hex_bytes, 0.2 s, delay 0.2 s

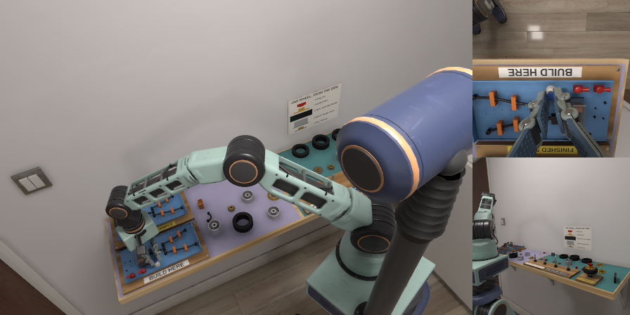R -367 937 542, 2 100 0, -79 1 -61, 10. Base. Camera 1005, -8 70 71, 99 11 0

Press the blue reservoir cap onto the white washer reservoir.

7F97EF85380780D800FFF800800800
